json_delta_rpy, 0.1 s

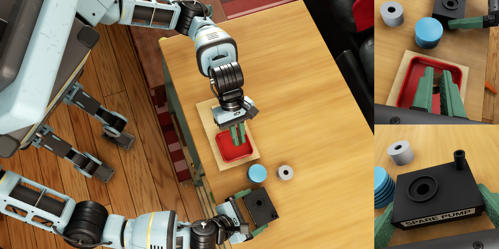R 753 35 20, 52 70 -49, 80 -60 -2, 100. L 608 182 97, 53 -42 -74, -62 -79 0, 11. Camera 564 -84 972, -12 25 -96, 87 49 2

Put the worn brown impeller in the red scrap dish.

{"right": {"grip": 0.77}, "left": {"position": {"x": -0.1, "y": 0.1, "z": -2.4}, "grip": 0.00}}
